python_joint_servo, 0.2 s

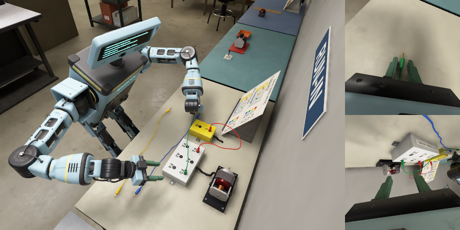R joints 119 78 -92 109 114 -31 -28, 573 -312 134, 62 62 -49, -70 71 1, 56. L joints 133 17 -122 89 93 -107 -15, 512 232 26, -12 70 -71, 99 16 0, 27. Torso joints 375. Base. Camera 819 -666 929, -32 61 -72, 87 49 2
right.servo_j([2.079, 1.369, -1.598, 1.909, 1.987, -0.536, -0.488])
right.gripper.move(0.056)
left.servo_j([2.313, 0.297, -2.125, 1.548, 1.625, -1.862, -0.265])
left.gripper.move(0.027)
torso.move(0.375)
base.move(0.000, 0.000, 0.000)

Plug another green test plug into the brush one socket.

left.servo_j([2.300, 0.292, -2.127, 1.541, 1.617, -1.855, -0.261])
